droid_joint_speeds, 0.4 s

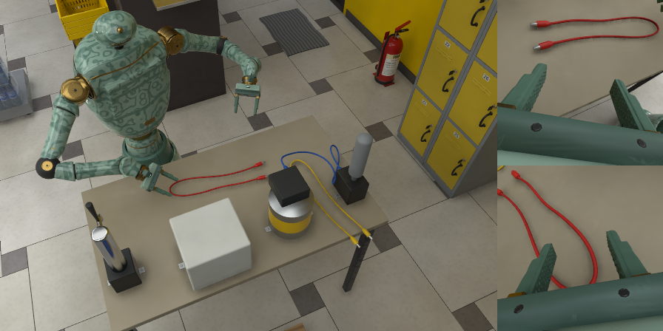R joints 55 57 -81 119 21 -38 -100, 499 -143 70, 67 50 -55, 47 -86 -22, 62. L joints 6 59 7 112 -103 72 -63, 471 318 171, 48 -66 -57, -81 -58 -1, 78. Torso joints 312. Base. Camera 1523 -604 1564, -46 41 -79, 69 72 -3

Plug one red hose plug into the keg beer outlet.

[0.70, 0.11, -0.33, -0.03, 0.64, 0.10, -0.80, 0.31, -0.01, 0.00, 0.01, 0.00, 0.00, 0.00, 0.00, 0.29, 0.000, 0.000, 0.000, 0.000]
